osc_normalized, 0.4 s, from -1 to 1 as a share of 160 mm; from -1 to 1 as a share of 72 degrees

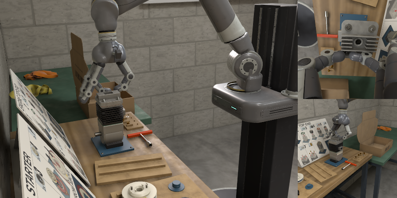R 624 24 1030, 0 11 -99, 100 1 0, 8, tips 0 -17 158, 30 105 172, 0 14 160, -30 101 174. Base. Camera 898 1036 1364, -35 -88 -33, -92 38 -2

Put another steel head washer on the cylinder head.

[0.000, 0.000, 0.000, 0.000, 0.000, 0.000, 0.85, 0.000, -0.029, 0.010, 0.000, -0.027, 0.024, 0.000, 0.047, 0.018, 0.000, 0.000, 0.000, 0.000, 0.000, 0.000]
